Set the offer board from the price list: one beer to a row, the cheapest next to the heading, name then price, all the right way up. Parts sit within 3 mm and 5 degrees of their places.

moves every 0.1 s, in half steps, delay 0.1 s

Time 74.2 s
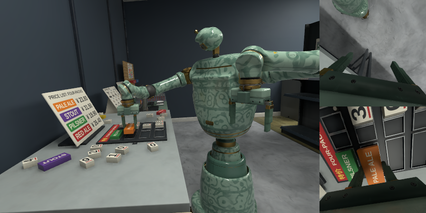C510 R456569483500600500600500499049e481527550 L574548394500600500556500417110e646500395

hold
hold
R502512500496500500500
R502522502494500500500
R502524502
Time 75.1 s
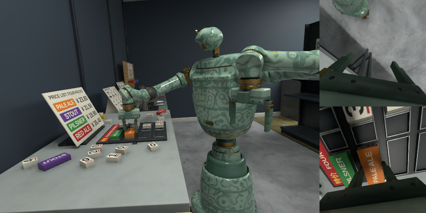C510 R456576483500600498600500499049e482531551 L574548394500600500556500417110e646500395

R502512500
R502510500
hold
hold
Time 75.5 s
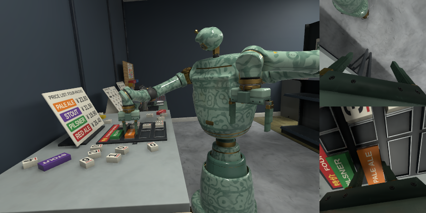C510 R456577483500600499600500499049e482532551 L574548394500600500556500417110e646500395

R502504500498500500513
R502502500
R500498500
R500490500
R500474500
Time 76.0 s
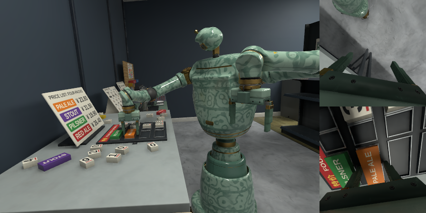C510 R456577483500600498600500499062e482532551 L574548394500600500556500417110e646500395

R500460502498500500506
R502452512
R506456528500500500500
R509472554502502500500
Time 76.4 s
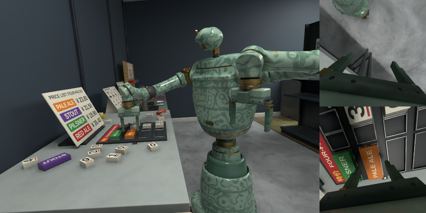C510 R456569484500600497600500499068e480528554 L574548394500600500556500417110e646500395

R513488580
R519500606500502500500
R520500624500504498500
R522500632502504498500
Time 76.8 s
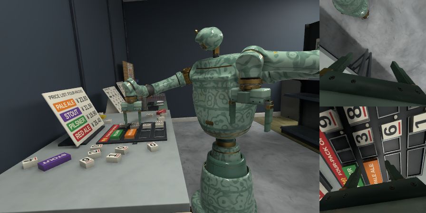C510 R459567502499600497600501498068e478527576 L574548394500600501556500417110e646500395

R522500634502504498500e522492628
R522500632502504498500e534490626
R522500632
R522500634504504498500
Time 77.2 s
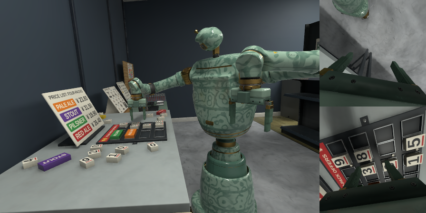C510 R463567529499600497600501495068e485524602 L574548394500600501556500417110e646500395

R522500634
R522500632502504498500
R524500632
R522502634502504498500
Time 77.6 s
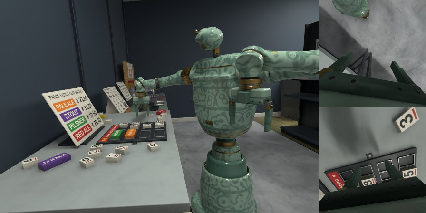C510 R468567556499600499600501492068e499511626 L574548394500600501556500417110e646500395

R522506632
R520508630502504498500
R520510628e587410537
R518512614500504500500e574442525
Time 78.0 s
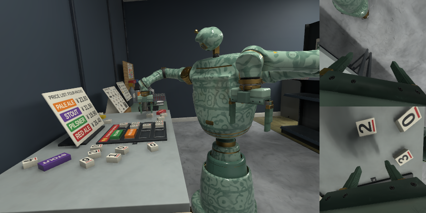C510 R472569583500600500599500490068e518489638 L574548394500600501556500417110e646500395

R517514594
R511516566502502500500
R505516540
R504512518
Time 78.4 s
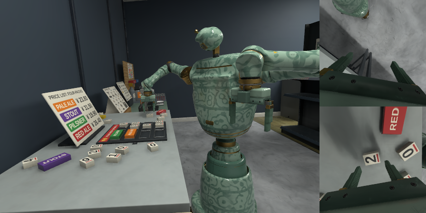C510 R475572601500600500599500488068e526484641 L574548394500600500556500417110e646500395

R502506506
hold
hold
hold
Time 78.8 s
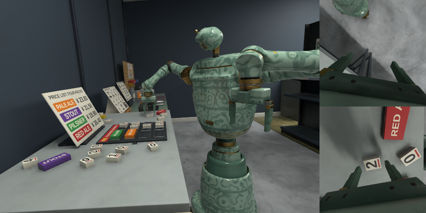C510 R475573602500600500599500488068e526484641 L574548394500600500556500417110e646500395

R500508498
R500516498
R498524498
R500526500
R500522500
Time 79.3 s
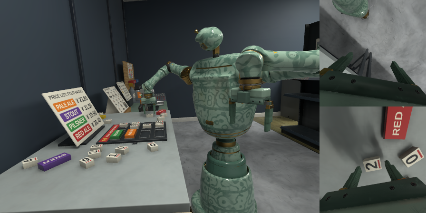C510 R475577602500600500599500488068e524486640 L574548394500600500556500417110e646500395

R502516500
R500508500
R500504500
hold
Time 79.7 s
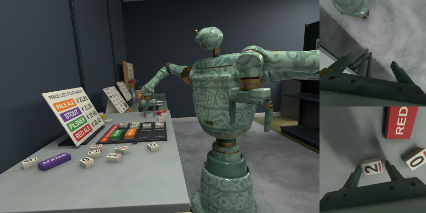C510 R475580602500600500599500488068e523487640 L574548394500600500556500417110e646500395

R502500500500500500467
hold
hold
hold
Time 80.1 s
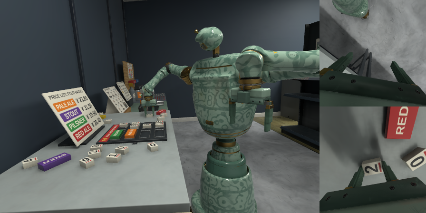C510 R475580602500600500599500488049e523487640 L574548394500600500556500417110e646500395

hold
hold
R500474500
R500450498
R500440488
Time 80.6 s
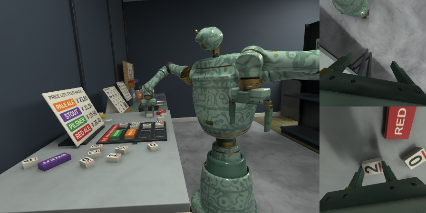C510 R475575602500600500599500488049e525485640 L574548394500600500556500417110e646500395

R500448472
R499460444500498498500
R499470416e460528491
R500478388500496500500e438554485
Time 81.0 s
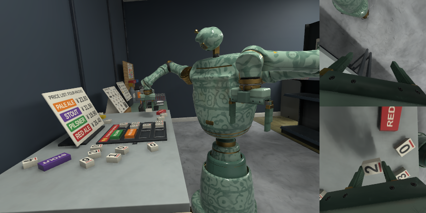C510 R475567591500600501599500489049e522485639 L574548394500600500556500417110e646500395

R500486372498496502500
R502494364498494500500
R502498362
R500500362500496500500
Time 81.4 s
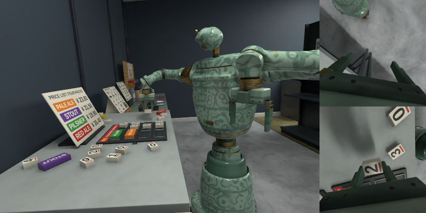C510 R475565564501600500600499492049e503506630 L574548394500600500556500417110e646500395

R500500360500496502500e410618387
R500500360500496502500
R502500360500496502500
R502502362500494500500
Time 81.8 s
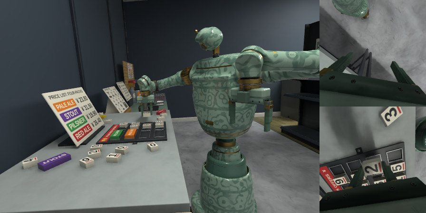C510 R475565535500600501600500495049e486525604 L574548394500600500556500417110e646500395

R502504366
R502508380498496500500
R501514400
R501518434498498502500e499526436
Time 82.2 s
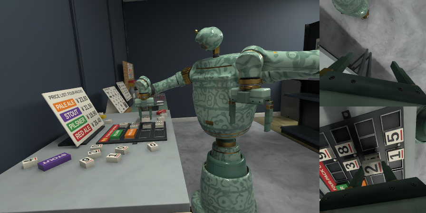C510 R475566509501600501600499499049e479529579 L574548394500600500556500417110e646500395

R501520462
R500514484498500500500
R500506496
R500502502
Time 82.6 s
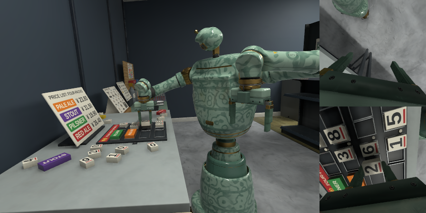C510 R475569504500600500600500499049e480532574 L574548394500600500556500417110e646500395

hold
hold
hold
R502510502
R504522502
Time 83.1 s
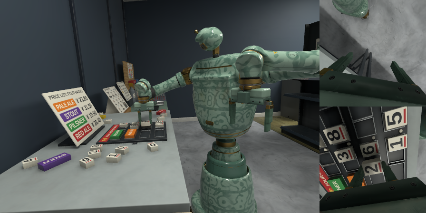C510 R475570504500600500600500499049e480533574 L574548394500600500556500417110e646500395

R504526502
R502522502
R500520502
R500518500
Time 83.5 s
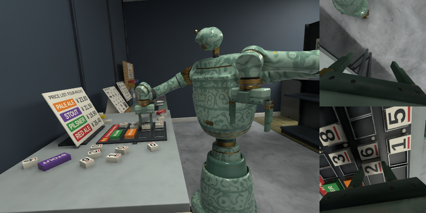C510 R475575505500600500600500499049e482536575 L574548394500600500556500417110e646500395

R500514500
R502512502
R502506502
hold
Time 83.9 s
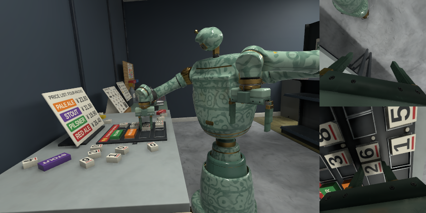C510 R475577504500600500600500499049e482538575 L574548394500600500556500417110e646500395

hold
R500502502500500500513
R500500502
R500498500
R502492500
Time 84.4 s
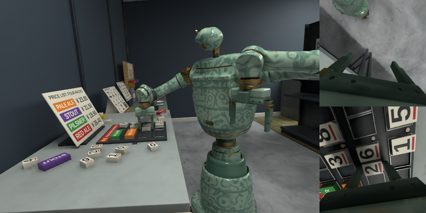C510 R475577505500600500600500499062e482538575 L574548394500600500556500417110e646500395

R502476500
R500458502500498500506
R500452510500494500500
R504458522500488500500e494476516
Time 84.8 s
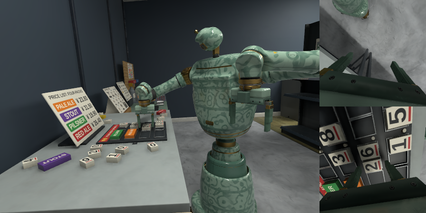C510 R475571505500600500600500500068e480533576 L574548394500600500556500417110e646500395

R505474542500474500500e502490536
R507490562500462500500e509502556
R509498582502450498500e517506576
R511498594502442498500
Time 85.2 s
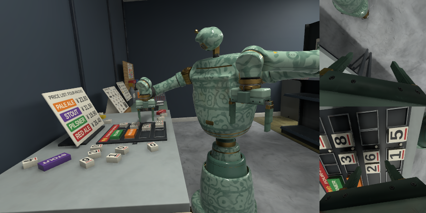C510 R477567515500600500598501521068e482532587 L574548394500600501556500417110e646500395

R511500600500436500500
R513500602500436500500
R513500604502436500500
R511500600502438500500e551488595
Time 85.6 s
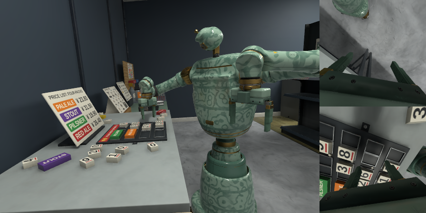C510 R479567535500600499579501561068e490531607 L574548394500600501556500417110e646500396

R509500590502444500500
R509502574502454498500
R507506552502468498500
R504512530502482500500
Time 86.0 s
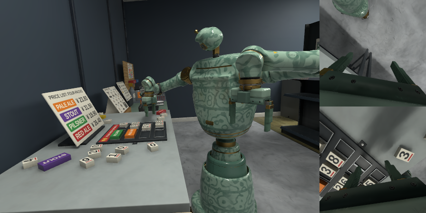C510 R481567552500600500551500586068e499527622 L574548394500600500556500417110e646500395

R500510514502492500500
R500504506
R500500502500500500500
hold
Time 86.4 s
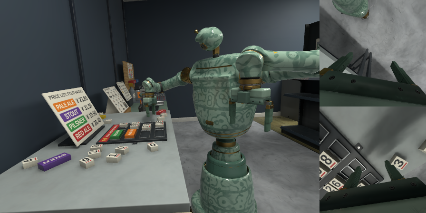C510 R481569555500600500546500589068e500526623 L574548394500600500556500417110e646500395

hold
hold
B502502494
B505504483
B509507470
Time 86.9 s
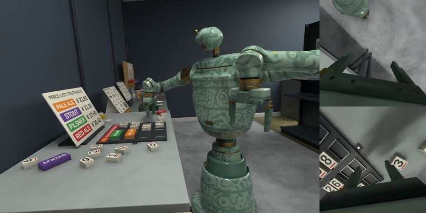C510 R481569556500600500547500588068e502526624 L572548394500600500555500416110e643500393

B513510458
B516512446
B519514437
B521516430
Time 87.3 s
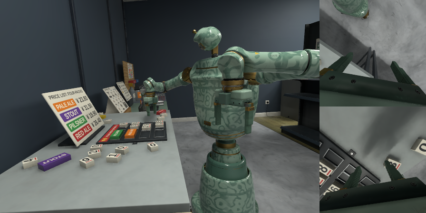C510 R483569565500600500558500581068e514526631 L552548393500600500543500410110e620500382

B523517424
B524517420
B525517419
B525517420
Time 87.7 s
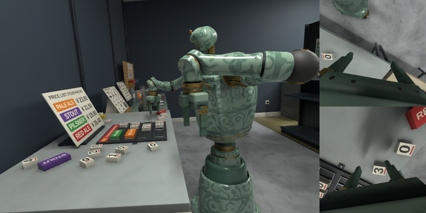C510 R489569579500600500575500566068e534526637 L519548396500600500522500403110e581500371

B523517423
B521516429
B519515436
B517512446
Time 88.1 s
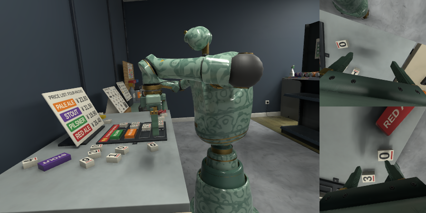C510 R497569592500600500587500549068e553526639 L488548407500600500501500400110e544500368

B513510456
B509507468
B506505481
hold
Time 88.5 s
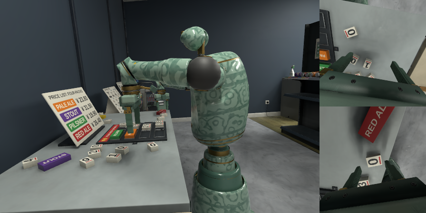C510 R503569598500600500592500538068e562526638 L472548415501600500489500401110e527500370

hold
hold
hold
hold
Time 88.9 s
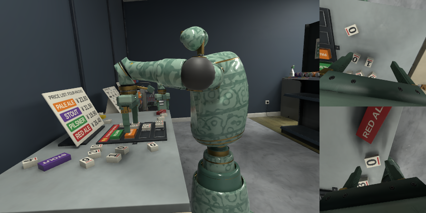C510 R503569598500600500593500538068e562526638 L471548416500600500489500401110e526500370

R502516499
R502530499
R502532499500498500500
R502524499
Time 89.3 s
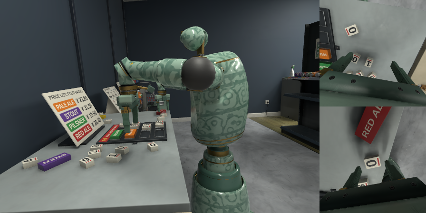C510 R503573598500600500593500538068e563529637 L471548415500600500489500401110e527500370

R502522499
R500524500
R500522500
R500518500
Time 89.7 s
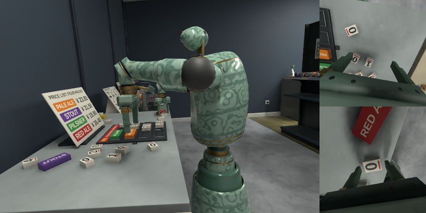C510 R503578598500600500592500539068e564532636 L471548415500600500489500401110e527500370

R500510500
hold
hold
R502498499500500500467
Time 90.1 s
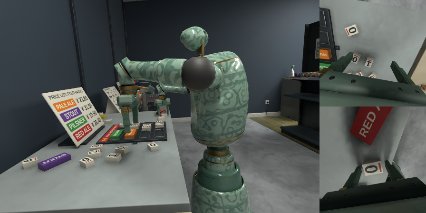C510 R503580598500600500592500539068e564533636 L471548415500600500489500401110e527500370

hold
hold
hold
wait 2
R501474502
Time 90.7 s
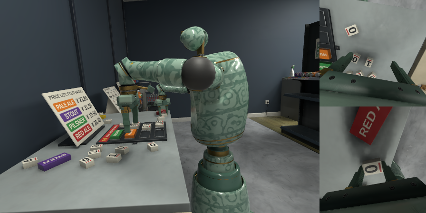C510 R503580598500600500592500539049e564533636 L471548415500600500489500401110e527500370

R500450500
R494442492500502500500
R484450480500504500500
R467460460500508500500
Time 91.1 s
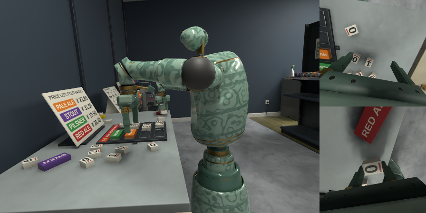C510 R502571597500600500593500538049e560528637 L471548415500600500489500401110e527500370

R452468441500512500500
R438478421500516500500
R429486411498518501500
R424492404498518501500
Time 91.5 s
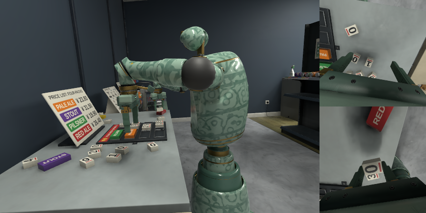C510 R492565584501600501596499529049e538531630 L471548416500600500489500401110e527500370

R421496404498518501500
R421498404500520503500
R423500403500520503500
R423502403500520503500
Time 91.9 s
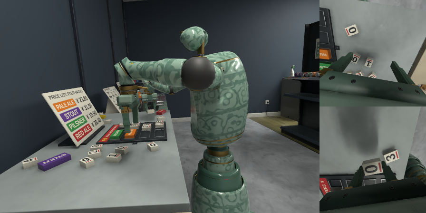C510 R476565564501600501599499516049e516531615 L471548416500600500489500401110e527500370

R424504404497520503500
R433510415497516503500
R445514429497514503500e461518424
R462518451498510504500
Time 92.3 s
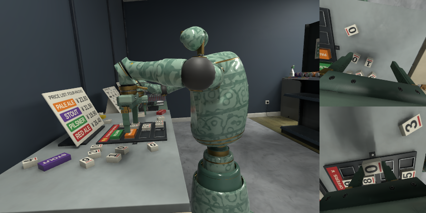C510 R461566546501600501600499504049e503531598 L471548415500600500489500401110e527500370

R477518472500506503500
R490512488
R497506497
hold
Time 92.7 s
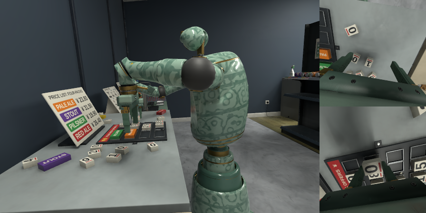C510 R456569540500600501600500500049e502534593 L471548415500600500489500401110e527500370

R501502502
hold
hold
hold
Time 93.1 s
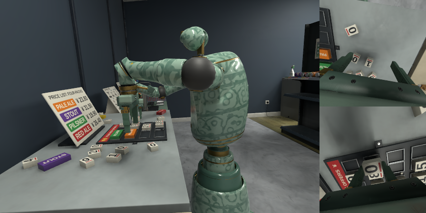C510 R456569540500600501600500500049e502534593 L471548415500600500489500401110e527500370

hold
hold
R503498500
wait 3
R501506502
R500514503
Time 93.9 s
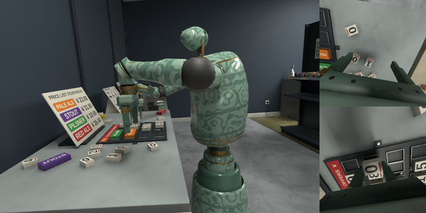C510 R457570540500600501600500500049e502534593 L471548415500600500489500401110e527500370

R500520503
R501520502
R503520500
R500518500
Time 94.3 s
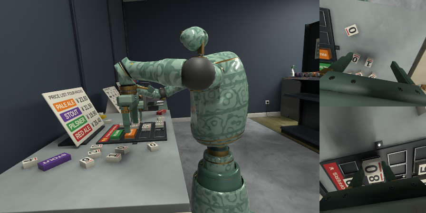C510 R457574541500600501600500500049e504537593 L471548415500600500489500401110e527500370

R500514500
R500512500
hold
R503502500
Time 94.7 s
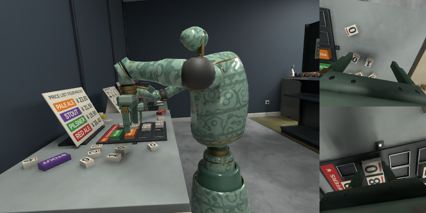C510 R456577541500600501600500500049e504539592 L471548415500600500489500401110e527500370

hold
hold
R503498500499500498513
hold
R501496502
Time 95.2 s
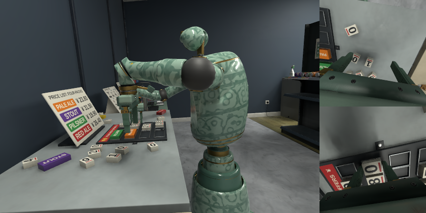C510 R457577541500600500600500500062e504539592 L471548415500600500489500401110e527500370

R501490502
R500474500
R501460502500500500506e491476505
R506456511500502500500
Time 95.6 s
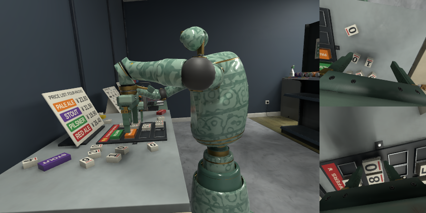C510 R457572541500600500600500500068e503536593 L471548415500600500489500401110e527500370

R513462525500504500500
R526476551500506500500
R537490576500508500500
R548500600500512500500e559500588
